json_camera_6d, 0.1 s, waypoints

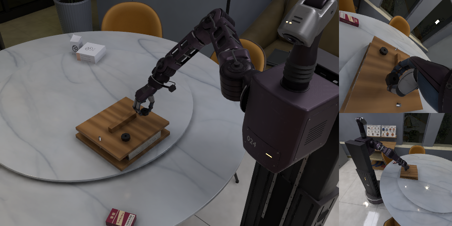R -99 -8 1417, -2 77 63, -92 24 -32, 25, tips 12 20 104, 21 59 105, 4 57 105, -8 33 49, -18 33 44. Base. Camera 1020, 2 -77 -63
{"arm": {"position": [-0.099, -0.008, 1.417], "rotation": [0.393, 0.589, -0.706, -0.919, 0.235, -0.315], "gripper": 0.025, "thumb": [0.012, 0.020, 0.104], "index": [0.021, 0.059, 0.105], "middle": [0.004, 0.057, 0.105], "ring": [-0.008, 0.033, 0.049], "little": [-0.018, 0.033, 0.044]}, "base": [0.000, 0.000, 0.000]}

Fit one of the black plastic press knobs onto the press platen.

{"arm": {"position": [-0.106, -0.044, 1.453], "rotation": [0.387, 0.588, -0.711, -0.922, 0.234, -0.308], "gripper": 0.011, "thumb": [0.016, 0.051, 0.092], "index": [0.018, 0.040, 0.099], "middle": [0.005, 0.043, 0.099], "ring": [-0.008, 0.034, 0.049], "little": [-0.018, 0.034, 0.044]}, "base": [0.000, 0.000, 0.000]}
